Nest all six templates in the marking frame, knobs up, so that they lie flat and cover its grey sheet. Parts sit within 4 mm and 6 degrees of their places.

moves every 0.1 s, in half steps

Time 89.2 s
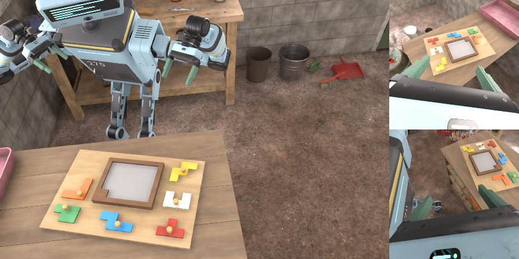C547 R345683527572564474476488404110e254706552 L470677480458562434423514562110e515706555

hold
hold
B501503502
B502506505
B503509507
B504512508
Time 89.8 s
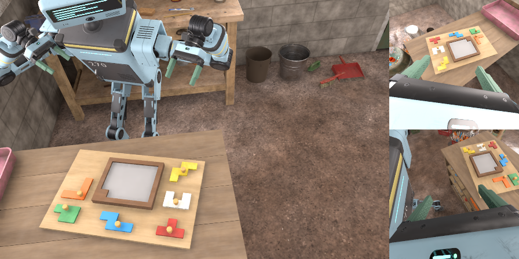C547 R347683525573564475477488403110e257706549 L474677480459562433422514561110e517706556

B505515510
B506518513
B506520515
B507522517
B508525518
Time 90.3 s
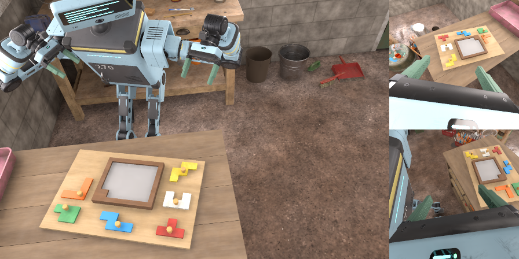C547 R363683517574564479483488402110e269706537 L491676479463562431418514556110e529706557

B509527519
B509529521
B510531523
B510533524
B511534525
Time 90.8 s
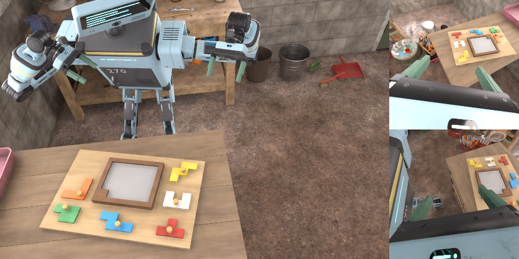C547 R386683507576564486491488401110e290706519 L517677480469562428414514549110e547706561

B511536526
B511537527
B512538528
B512538528
B512539528
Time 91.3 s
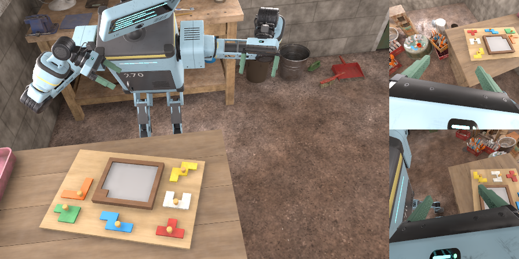C547 R415683497577564494502488401110e318706499 L549677484477562425409514539110e570706567

B512539528
B512539529
B512539529
B512539528
B512538527
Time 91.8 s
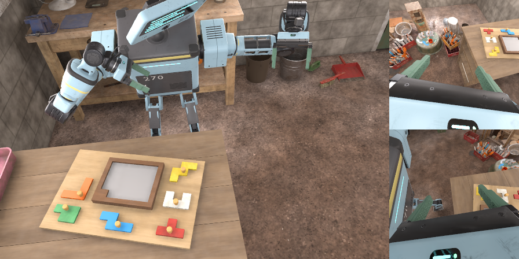C547 R447683490577564502512488401110e350706482 L581677492485562423405514529110e593706577

B512537527
B511536527
B511535526
B511534524
B510532523
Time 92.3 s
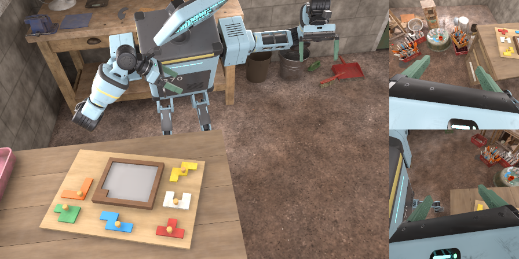C547 R473683486576564509521488403110e381706468 L607677500492562422403514521110e613706588

B509530522
B509527520
B508525518
B507523517
B507521516
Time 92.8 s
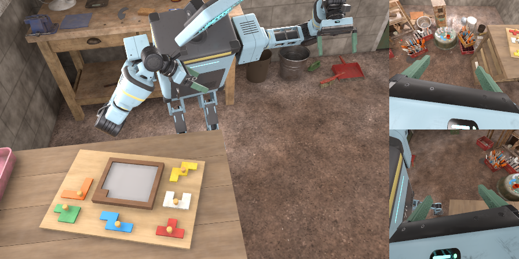C547 R495683486575564515529488405110e405706461 L627677510498562422402514513110e627706597

B506518514
B505516511
B504513509
B503510507
B503507505
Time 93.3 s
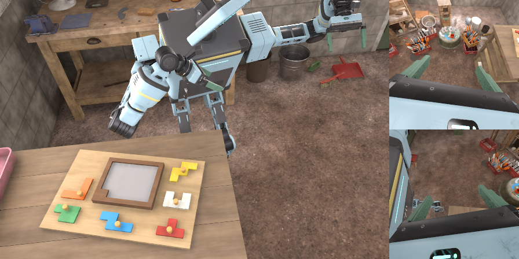C547 R508683486575564518532488406110e418706457 L639677516501562422401514509110e634706603

B502504503
hold
hold
hold
hold
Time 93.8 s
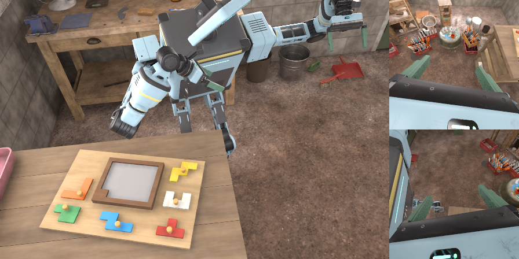C547 R509683486575564518533488406110e420706457 L640677516502562422401514509110e635706603

hold
R485510489500504500460
R466520475500510500460
R446532459500516500460
R434540450503522501460
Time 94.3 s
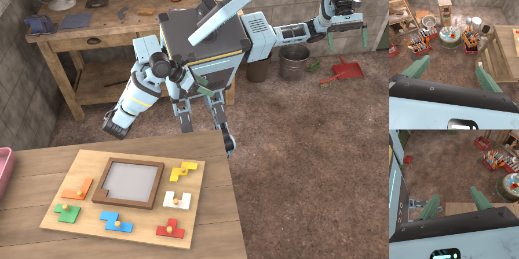C547 R500689479576564511524489404067e411710460 L640677516502562422401514509110e635706603

R425546445503524501464
R420548442501524502500
R418546443501526502500
R418546443501526502500
R417546441501526502500
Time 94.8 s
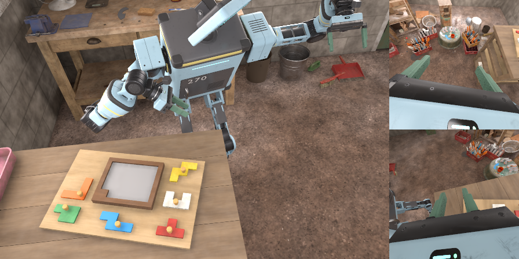C547 R478701463577564494500491400038e383718478 L640677516502562421401514509110e635706603

R420544442502526499500
R425540449500526500500
R431536455501524502500e452496567
R433534454501522502500e484536546
R425540449503526501500e496560543
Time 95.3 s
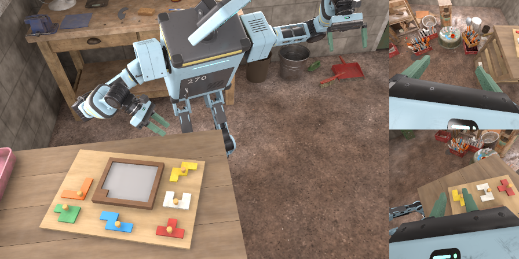C547 R458712449573564477477492403038e368721498 L640677516502562421401514509110e635706604

R417544446502528499500e494548548
R412544445502530499500
R409542447503530501500
R409542447503532501500
R411542446502532499500
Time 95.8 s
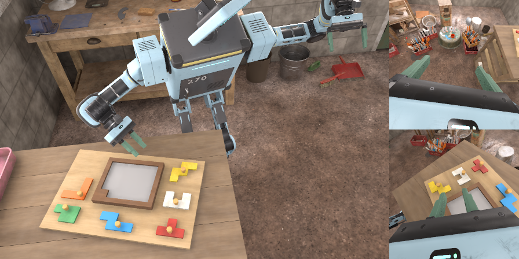C547 R433723434564564458450494414038e367734510 L640677516502562422401514509110e635706603

R409540447502532499500
R405540448502534499500
R404538451502536499500
R404538451502536499500
R405536453502536499500
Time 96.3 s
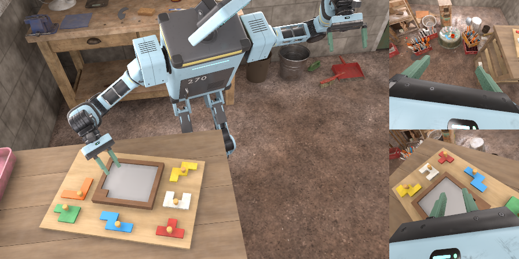C547 R406734421548564441425496434038e369740516 L640677516502562422401514509110e635706603

R403536454501536497500
R399536455501536497500e508512503
R399534460501538497500e506510500
R401530461501538497500e505506496
R403530464501538497500
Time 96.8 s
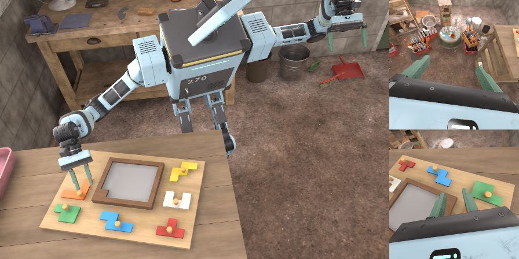C547 R378743409527564428407499463038e370742517 L640677516502562422401514509110e635706603

R404526466499538498500
R414524471500536500500
R432518478500528500500
R453512485499520498500
R473506492499514498500
